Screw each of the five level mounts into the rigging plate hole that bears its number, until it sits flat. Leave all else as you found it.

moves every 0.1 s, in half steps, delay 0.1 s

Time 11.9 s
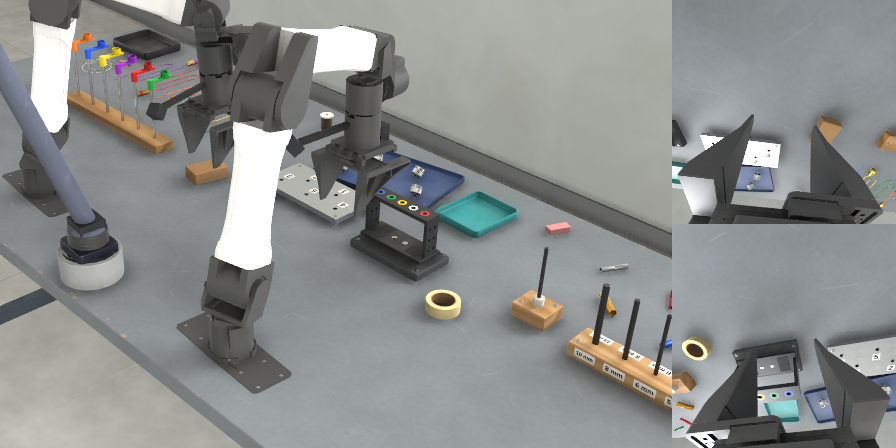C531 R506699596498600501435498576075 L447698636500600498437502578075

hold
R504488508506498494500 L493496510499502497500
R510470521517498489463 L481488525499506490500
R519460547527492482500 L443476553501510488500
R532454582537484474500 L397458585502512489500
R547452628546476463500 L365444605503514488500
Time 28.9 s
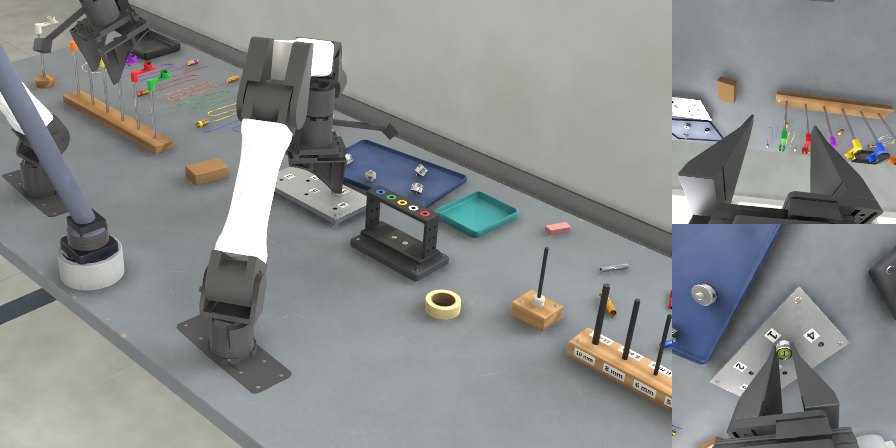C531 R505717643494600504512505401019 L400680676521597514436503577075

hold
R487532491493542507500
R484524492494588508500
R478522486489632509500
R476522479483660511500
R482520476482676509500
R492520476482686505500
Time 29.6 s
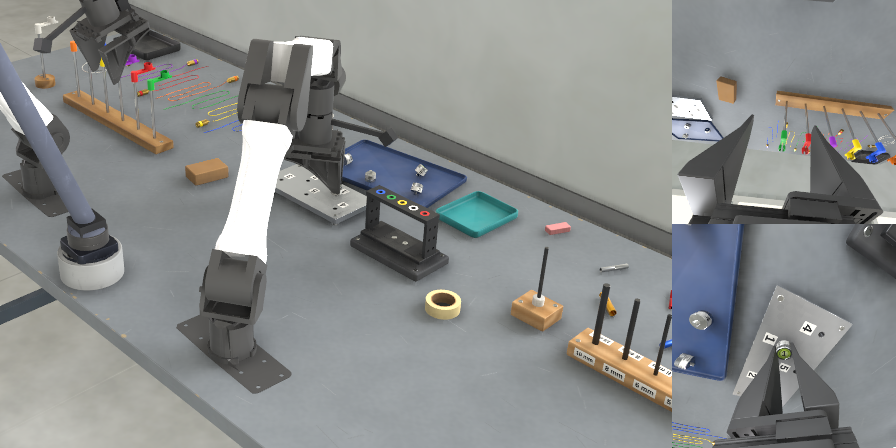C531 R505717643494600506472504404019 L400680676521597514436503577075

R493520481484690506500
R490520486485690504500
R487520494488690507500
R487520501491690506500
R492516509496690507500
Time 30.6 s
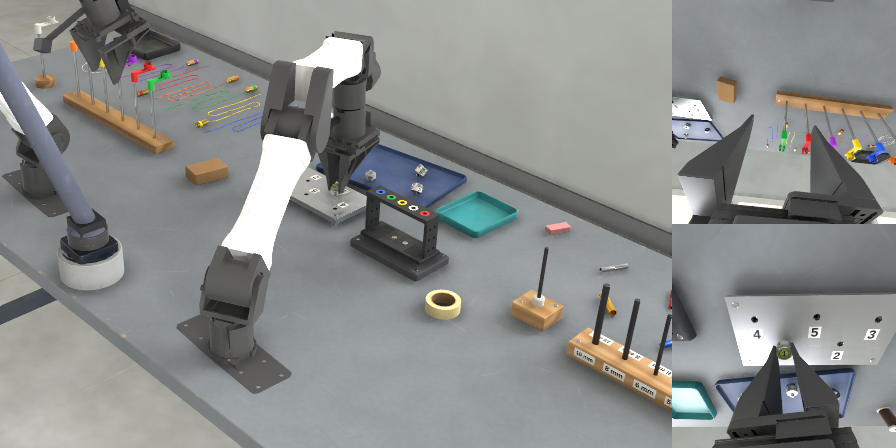C531 R505717644501600508428495569019 L400680676521597514436503577075

R515484532512692508500
R519484529512692508500
R521484526511692509500
R520482521512682508500
R507482514510642507500
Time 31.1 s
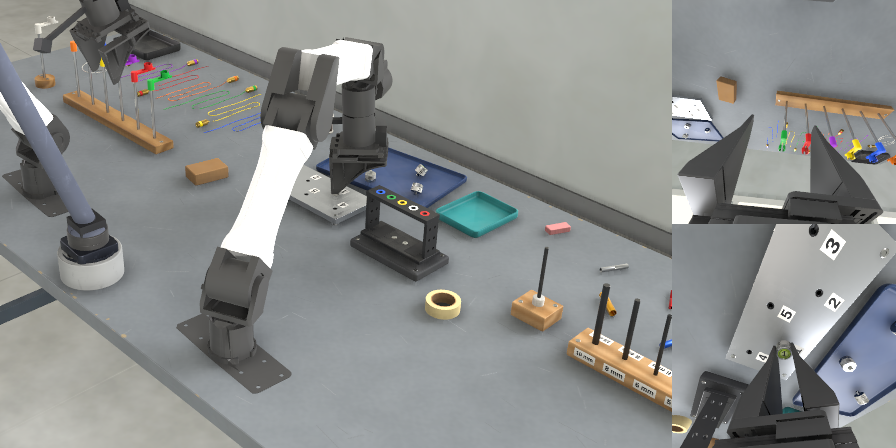C531 R506716644503600505524495597019 L400680676521597514436503577075

R493482510508596506521
R490484508
R491484506506530502500
hold
R495476511508500498500
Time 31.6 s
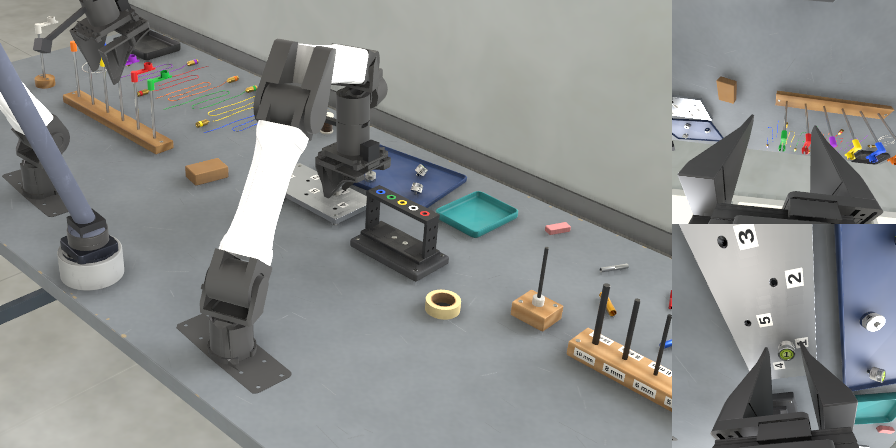C531 R505717643501600502574498568040 L400680676521597514436503577075

R492486497504458501500
R489498483498412503500
R487498479498368506500
R488500482500340507500
R483510479499322509500
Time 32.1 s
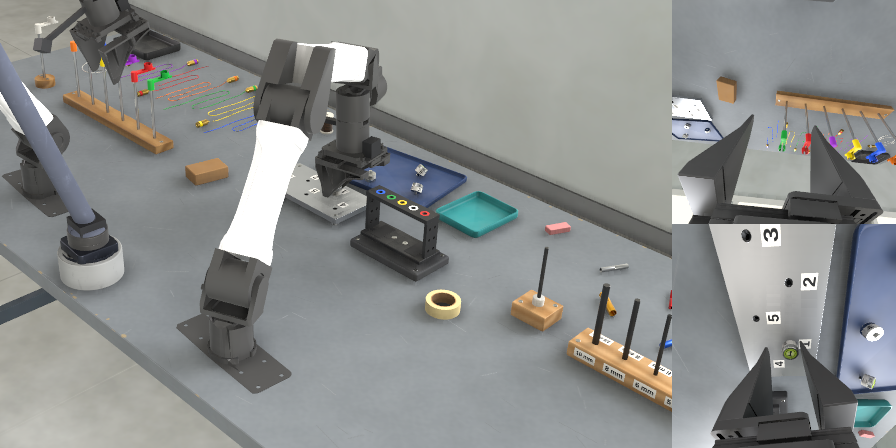C531 R505716643501600503557497582040 L400680676521597514436503577075

R481518471494314508500
R487518479498310503500
R498516489503308499500
R496516492502306497500
R491516489501304496500
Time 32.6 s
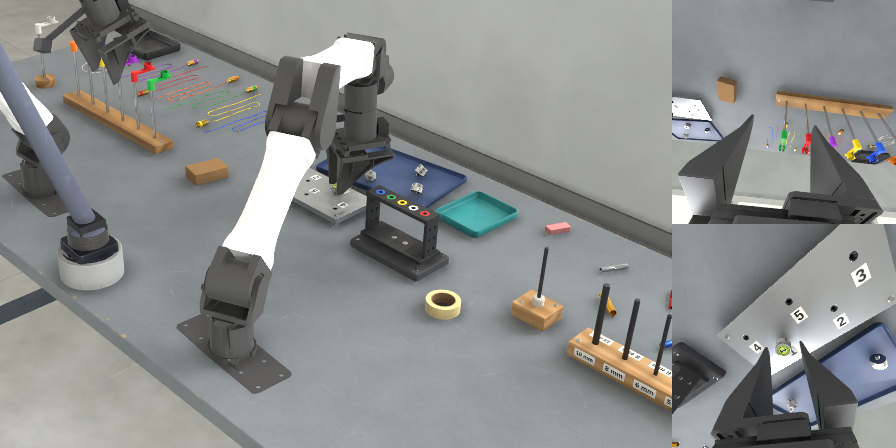C531 R505715645500600508464493593040 L400680676521597514436503577075

R487508479499304494500
R489498476497304493500
R501480491501306491500
R509470504503306485500
R514472519506306480500
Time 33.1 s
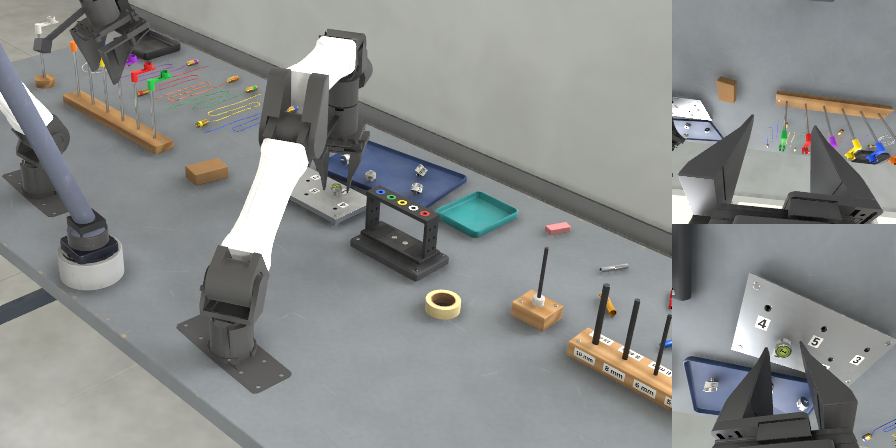C531 R504716644498600508401497513040 L400680676521597514436503577075

R513472531509306475500
R514468541517304475500
R514464548522304478500
R516464544522304478500
R514470536519314479500
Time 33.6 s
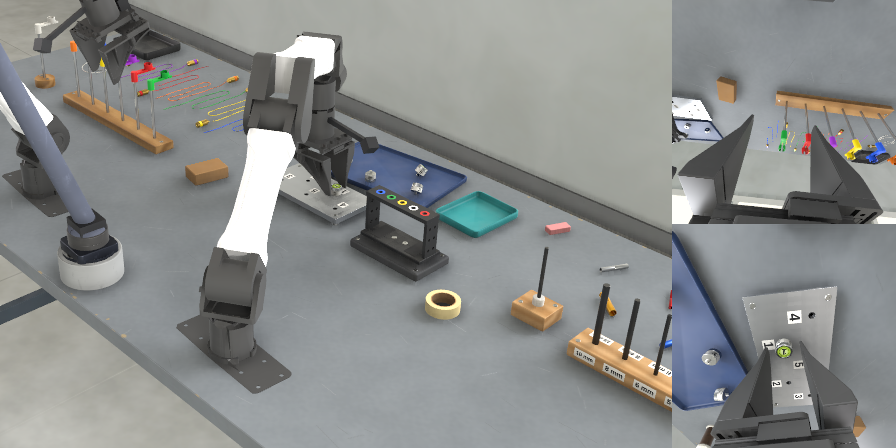C531 R504718643497600503440500420040 L400680676521597514436503577075

R514476519514354483500
R512480503509402487500
R512478503508442491500
hold
hold
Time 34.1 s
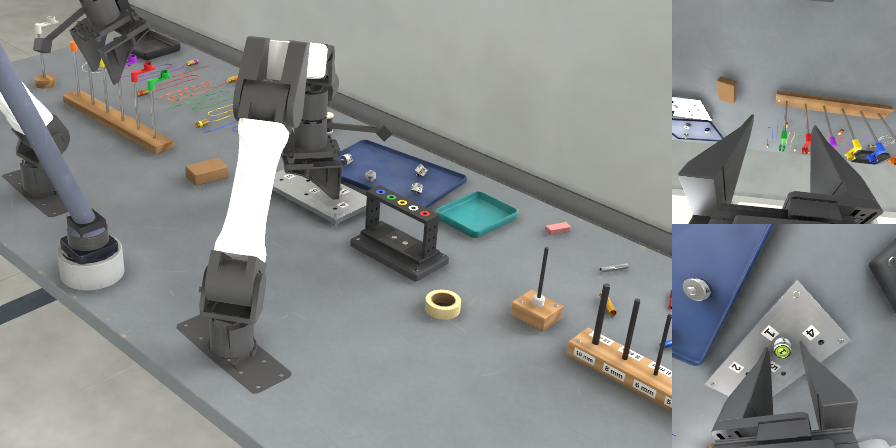C531 R504718642497600503514503401040 L400680676521597514436503577075

hold
R517460507509496494500
R519452503506500494500
R521450504
R520448506509502494500
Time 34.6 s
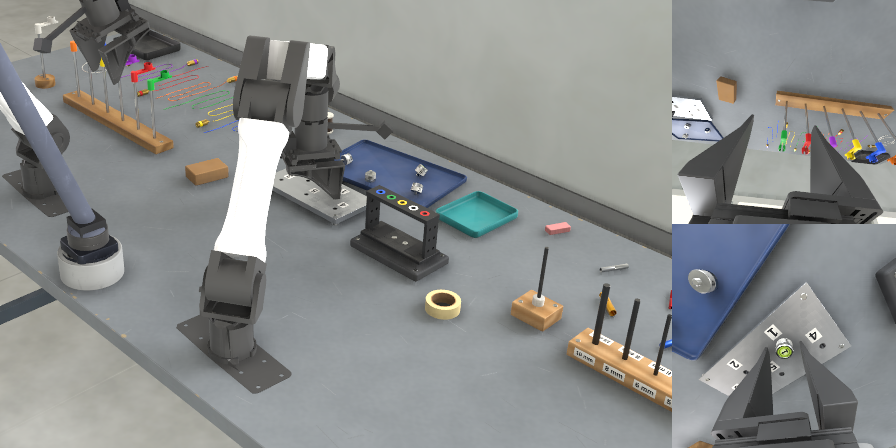C531 R505718643497600503520504402040 L400680676521597514436503577075

R518454505
hold
hold
R514464500503500495477
hold
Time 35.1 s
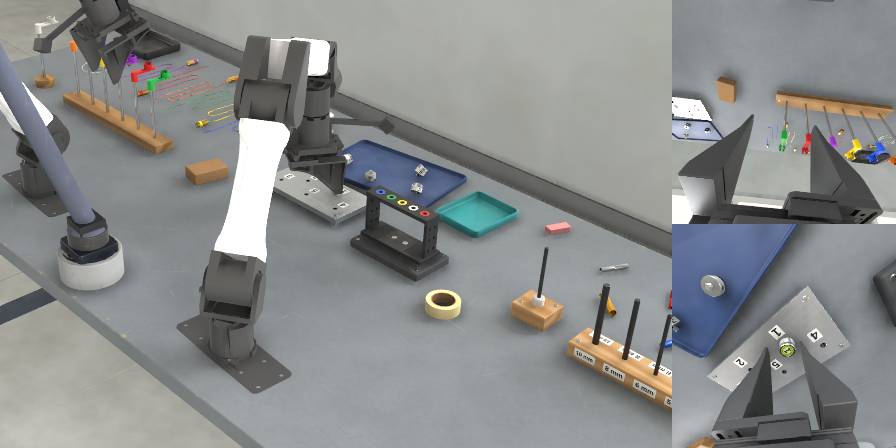C531 R506716644497600505520505402036 L400680676521597514436503577075

R513464502506500494500
R513464506508500496496
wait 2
R508476496502524497500
R498496474494568498500
R490506464487614501500
R487508465484652502500
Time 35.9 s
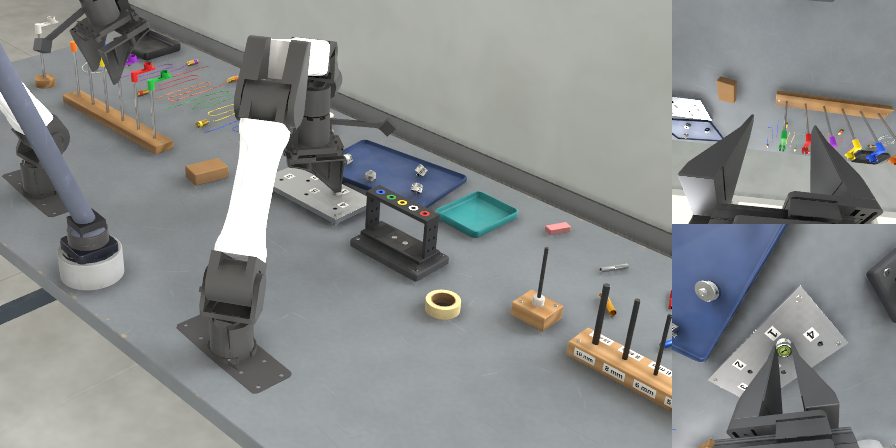C531 R505716642497600504510504401019 L400680676521597514436503577075

R488506463482674502500
R490504464479686503500
R489506473481692507500
R486508493489694512500
R485512504496694517500
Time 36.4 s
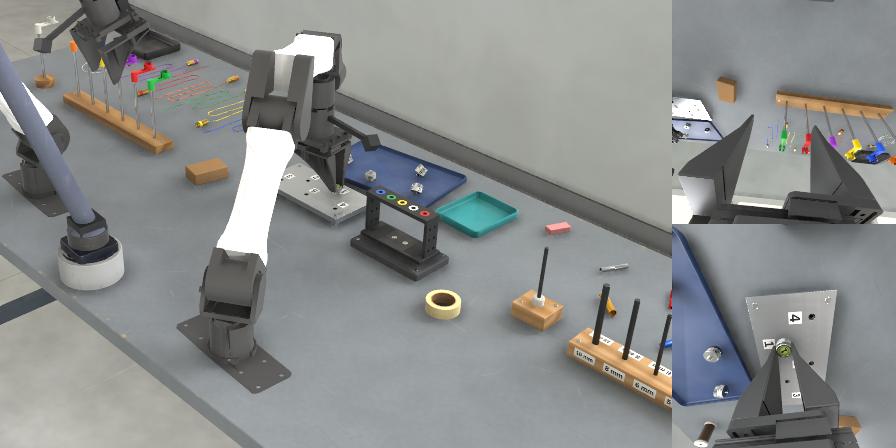C531 R505716643498600505426502432019 L400680676521597514436503577075

R489516517502694518500
R494508516503694517500
R499490509504694512500
R501480503499694512500
R499472502493694510500
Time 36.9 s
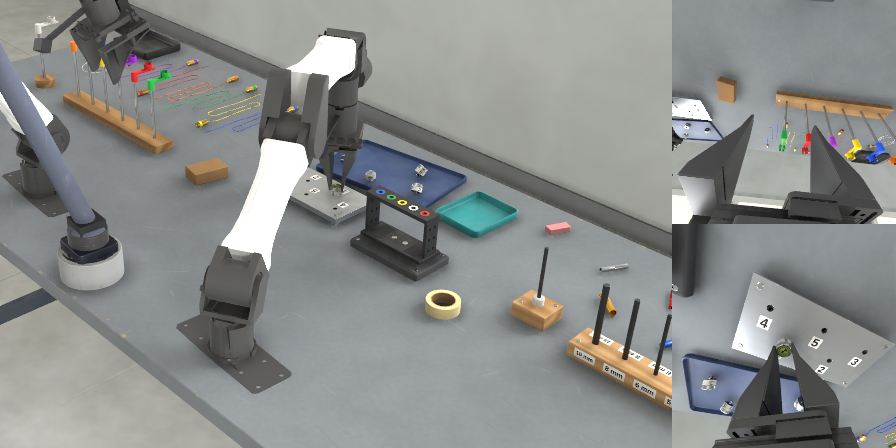C531 R505716644498600509405496531019 L400680676521597514436503577075

R503468514497694515500
R507468536507694519500
R513466545514696519500
R518464546515696517500
R522462543516696513500
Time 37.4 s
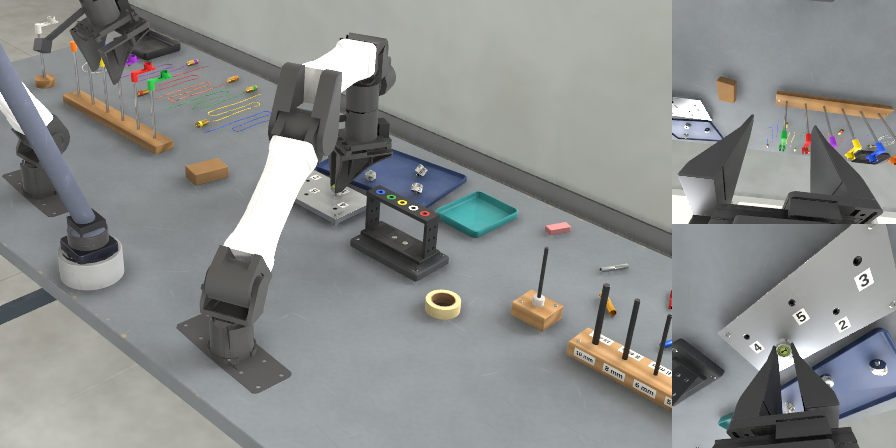C531 R506716643497600503481496598019 L400680676521597514436503577075

R525460541517698511500
R519462532514672507500
R504466522514626504500
R496468517512578503521
hold
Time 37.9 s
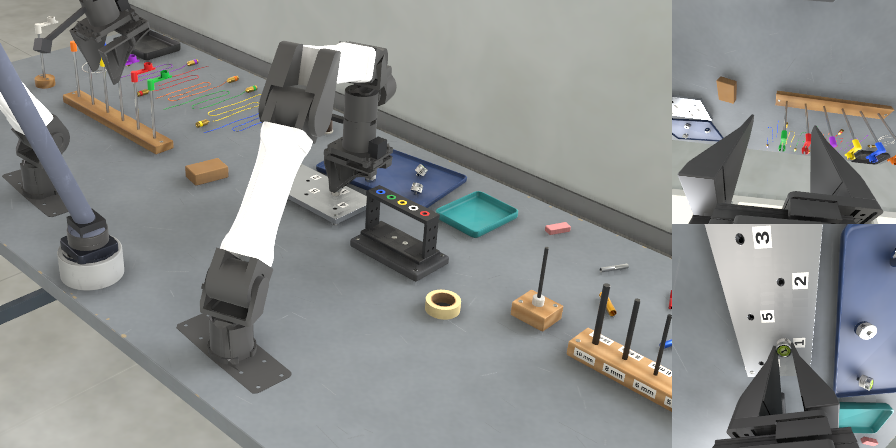C531 R506715644496600505568499573019 L400680676521597514436503577075

R495476511
hold
R493482503506482499500
R488496482499436502500
R486502471496388502500
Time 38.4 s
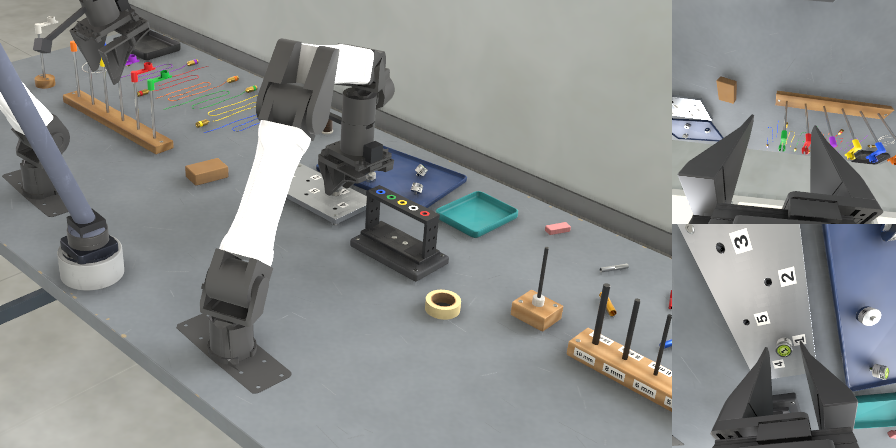C531 R506716643496600505575500566040 L400680676521597514436503577075

R488502471496352502500
R492514473494330501500
R493522471494318498500
R499522473494312494500
R506520477496308488500
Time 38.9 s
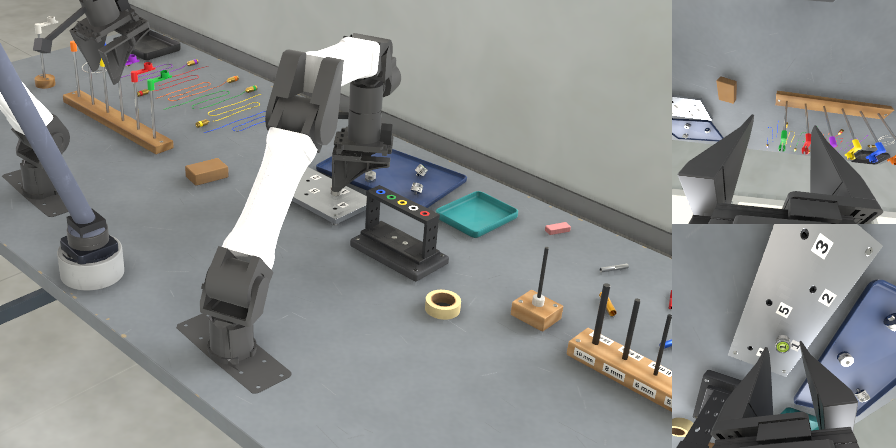C531 R506714644497600506506494600040 L400680676521597514436503577075

R505516489502306482500
R502520497505304482500
R499508497508304481500
R501488498509306482500
R502476497508306484500
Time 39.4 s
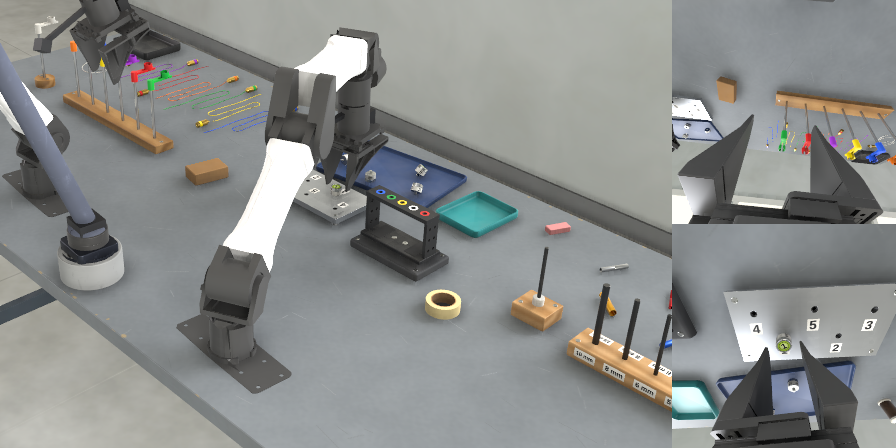C531 R506715645499599510416494554040 L400680676521597514436503577075

R502474494503306488500
R505474503501306484500
R512472522504306476500
R515468534511304473500
R515466539515304474500
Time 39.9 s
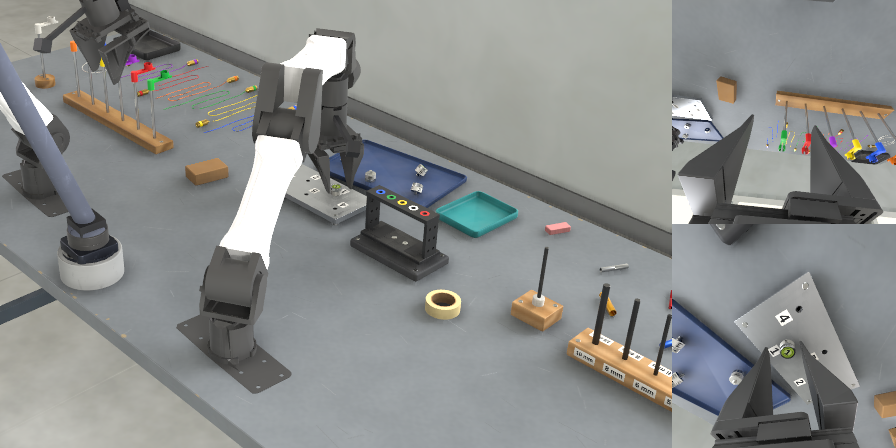C531 R505716643496600504411499453040 L400680676521597514436503577075

R517464540518304476500
R518466538520304477500
R517470528516330479500
R515478510513376484500
R513480502509422489500
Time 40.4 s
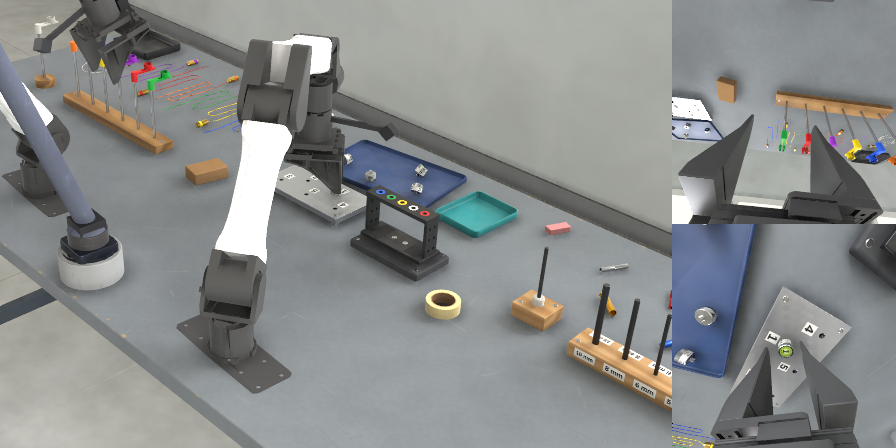C531 R506716643497600504494504400040 L400680676521597514436503577075

R513480502
R516474508510478492500
hold
hold
R514472507510496492477
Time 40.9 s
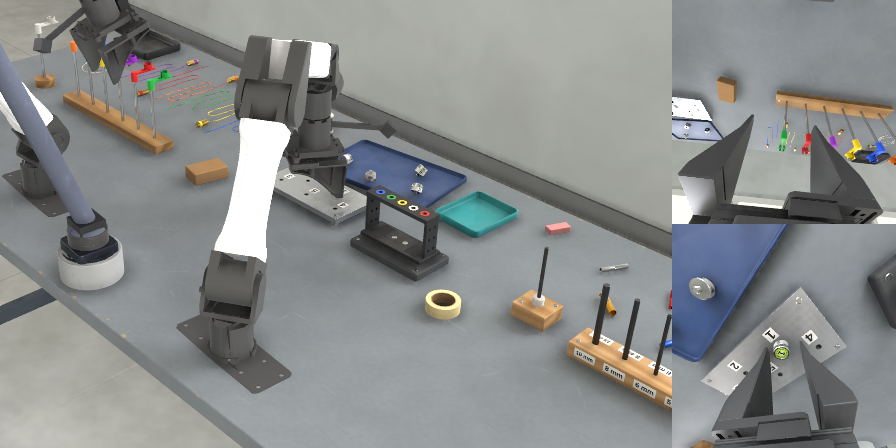C531 R506717642497600503519504402040 L400680676521597514436503577075

hold
hold
R513472502507500493495
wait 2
R504482493501524498500
R487502479489566505500
R476512472482612509500
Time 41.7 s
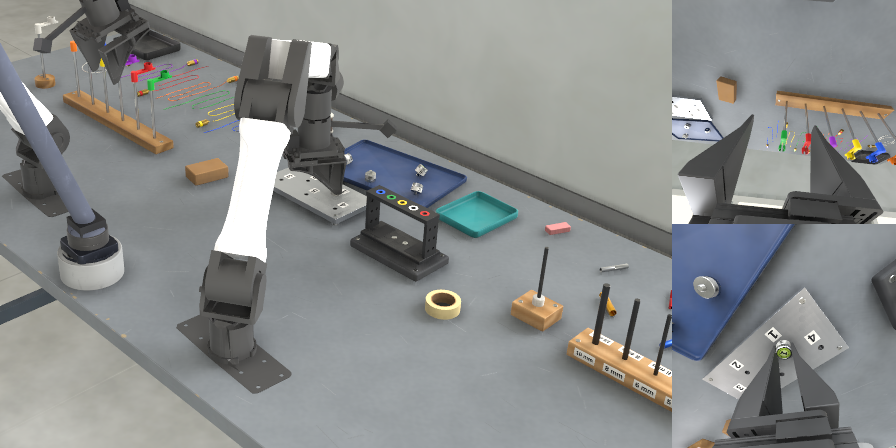C531 R506717643497600504519505402019 L400680676521597514436503577075

R473512472478650512500
R477508473478672512500
R480508472476684511500
R484506480481690511500
R484508494488692511500
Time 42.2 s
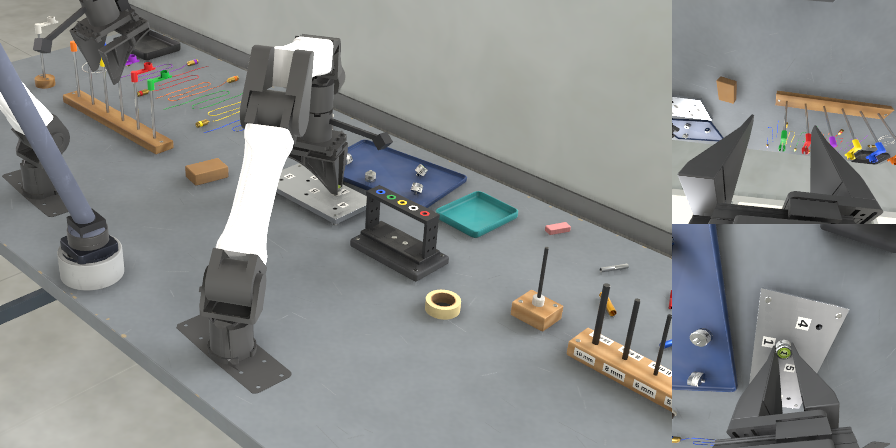C531 R505717643495600503451500413019 L400680676521597514436503577075

R484510502492692512500
R486510503494694513500
R492502504497694512500
R500486507501694510500
R509474516504696508500
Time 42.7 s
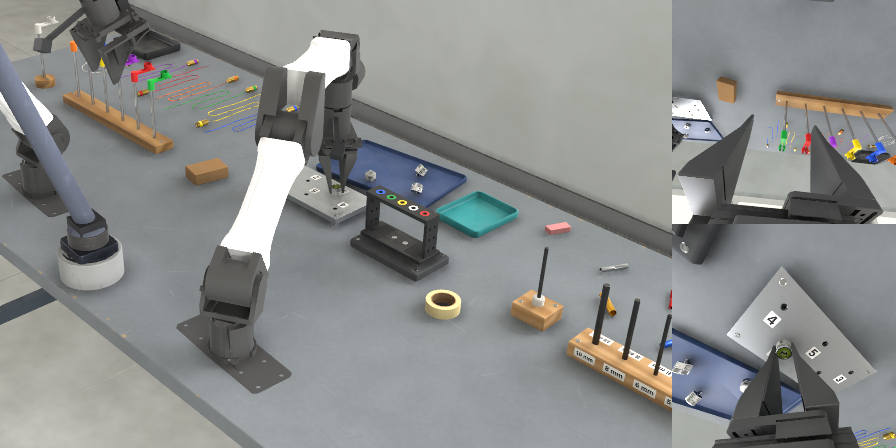C531 R505717644496600508400496499019 L400680676521597514436503577075

R512468525503696507500
R516470530506696509500
R523472537511696509500
R528470541514698507500
R531468540517698504500
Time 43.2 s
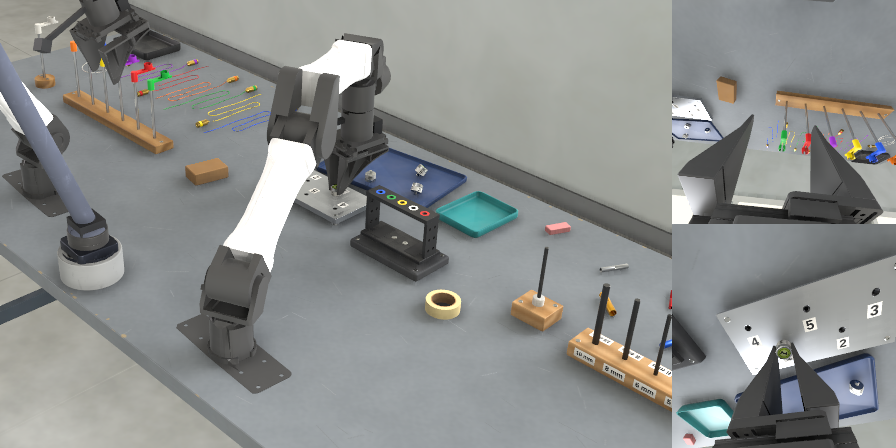C531 R506717644498600505451494587019 L400680676521597514436503577075

R535468538518698502500
R534468535516698501500
R527468528514672497500
R516472516511626495500
R509476508509580494521
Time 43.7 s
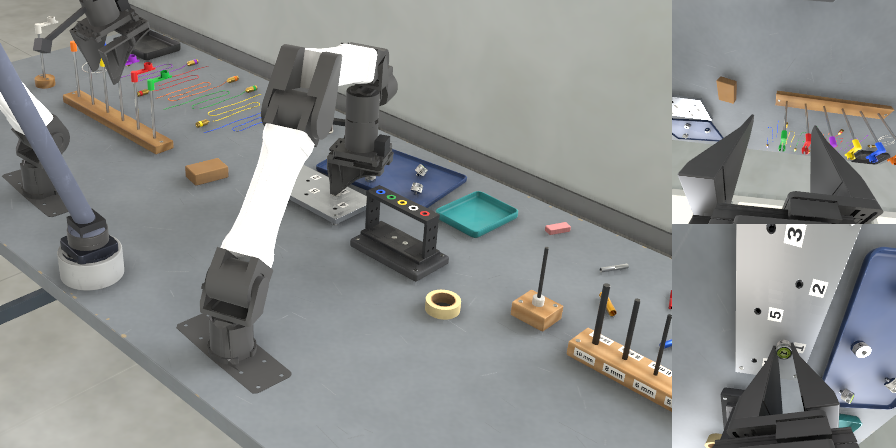C531 R506717643498600505551497586019 L400680676521597514436503577075

R509480504
hold
hold
R502484501505482496500
R488496485498436503500
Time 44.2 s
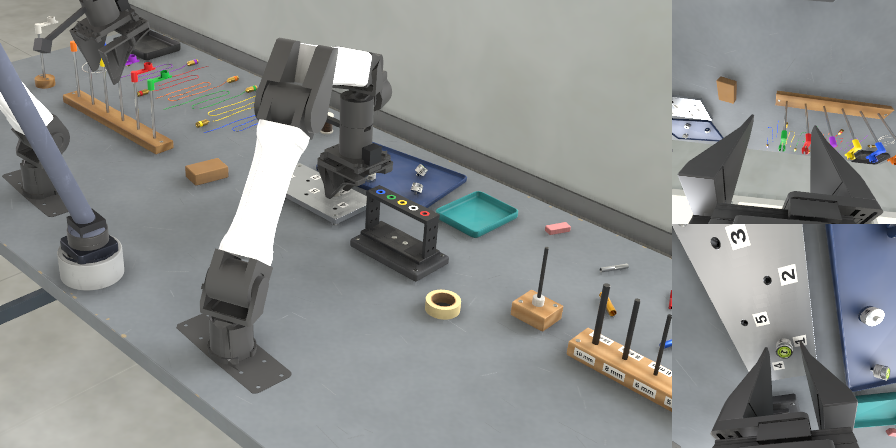C531 R506717643499600505576497565040 L400680676521597514436503577075

R483502474496388507500
R485500476497352508500
R485508476497330508500
R482516469493318507500
R490516469493312503500
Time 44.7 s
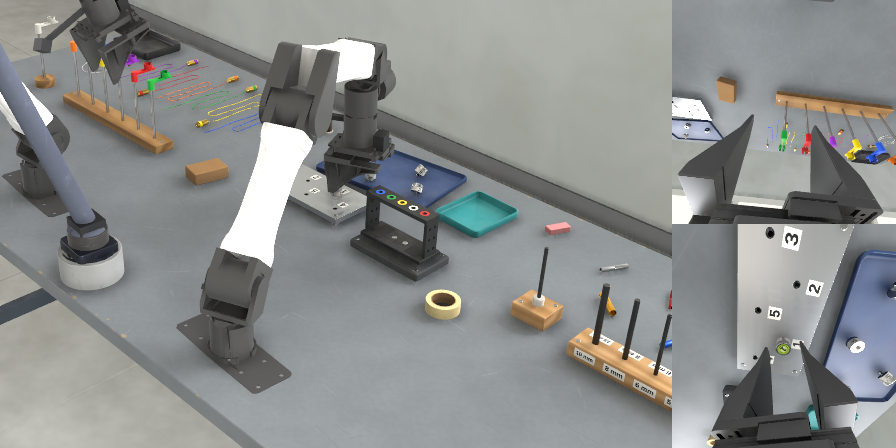C531 R506715644499600506534494594040 L400680676521597514436503577075

R503514478496310492500
R506516484499308487500
R502516494504306483500
R498516496504304486500
R494512494501304491500
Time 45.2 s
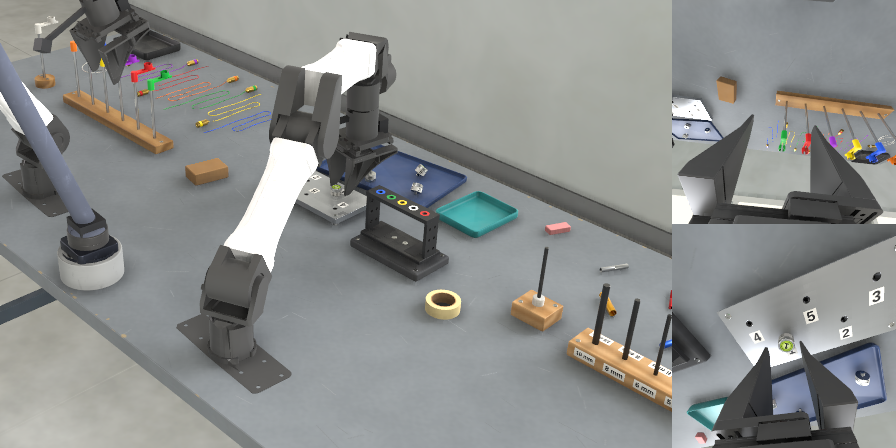C531 R507715645500600509438492578040 L400680676521597514436503577075

R495500489498306492500
R497486483494306491500
R503476495496306485500
R511474519503306478500
R515468534511304473500
